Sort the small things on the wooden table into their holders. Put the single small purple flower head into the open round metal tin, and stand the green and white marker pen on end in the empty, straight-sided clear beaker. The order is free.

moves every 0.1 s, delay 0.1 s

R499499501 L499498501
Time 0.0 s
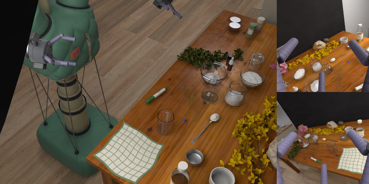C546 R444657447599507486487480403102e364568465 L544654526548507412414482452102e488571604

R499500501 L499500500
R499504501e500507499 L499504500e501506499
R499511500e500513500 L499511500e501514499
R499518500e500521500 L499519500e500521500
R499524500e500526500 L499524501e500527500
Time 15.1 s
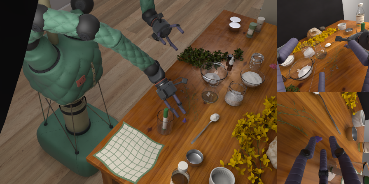C546 R551747454555556438538417458031e452654486 L545700526548507413414482452102e488615604

R508508490
R503503495
hold
hold
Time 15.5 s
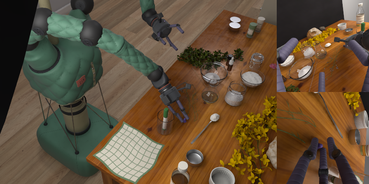C546 R553750452555556438538417458022e453658485 L544700526548507412414482452102e488615604

hold
R499499500500500499478
hold
hold
R499498500500500500500
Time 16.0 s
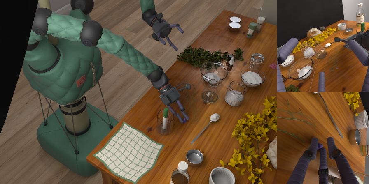C546 R553750452555556438537417458021e453658485 L544700526548507412414482452102e488615604

hold
hold
hold
hold
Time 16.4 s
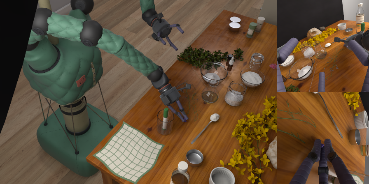C546 R553750452555556438537417458008e453658485 L544700526548507412414482452102e488615604

hold
hold
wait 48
R498488499
R498476498
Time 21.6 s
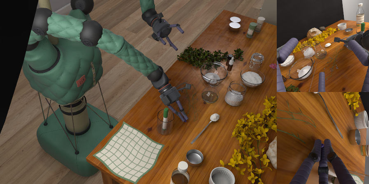C546 R553750452555556438537417458008e453658485 L544700526548507412414482452102e488615604

R499457496500499500500
R499443493
R500434486501498500500
R500434477501496501500
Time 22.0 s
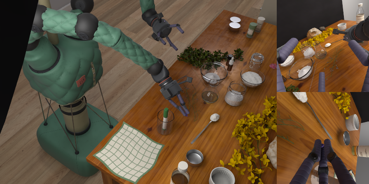C546 R553733450556556439538417459008e449646483 L544700526548507412414482452102e488615604

R501445461501493501500
R502459446502491502500
R502477436503489503500
R502493432504488504500
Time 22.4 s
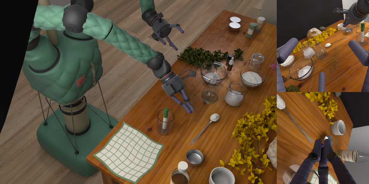C546 R554717434560559445544419461008e442637474 L544700526548507412414482452102e488615604

R501511436505489505500
R501523441506490507500
R500533451506491508500
R500538461506493509500
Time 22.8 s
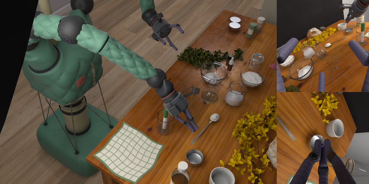C546 R555722415561566456553425462008e442639463 L544700526548507413414482452102e488615604

R499541469506494509500 L499498500
R499536476505495508500
R499529482504496506500
R499517490
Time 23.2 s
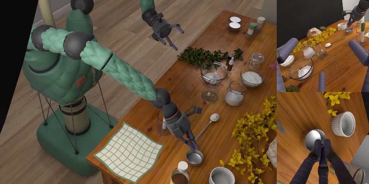C546 R555737403556575465564434461008e447653454 L545700526548507413414482452102e488615604

R499507496501499502500
hold
hold
R498499501
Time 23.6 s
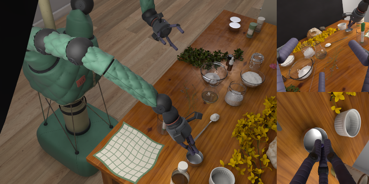C546 R555739402555576467566436461008e448655454 L544699526548507412414482452102e488615604

hold
hold
hold
R498498501
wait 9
R500505499
R502512498
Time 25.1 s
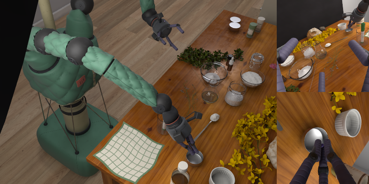C546 R555739402555577467566436461008e448656454 L545700526548507412414482452102e488615604

R504518497
R505519497
R504517497
R503513498
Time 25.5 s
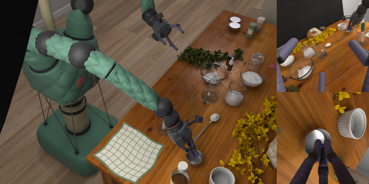C546 R557746401555577467566436460008e450663454 L545700526548507412414482452102e488615604

R501507499
hold
hold
hold
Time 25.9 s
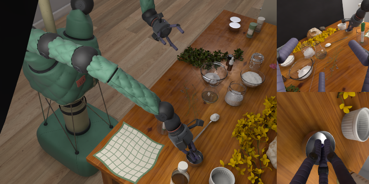C546 R558749401555577467566436461008e451665454 L545700526548507412414482452102e488615604

hold
hold
R499499500500500500514
hold
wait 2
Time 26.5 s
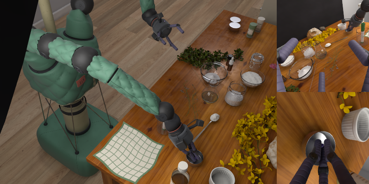C546 R558749401555577467566436461008e451666454 L545700526548507412414482452102e488615604

R498498501
hold
hold
hold
R497494501
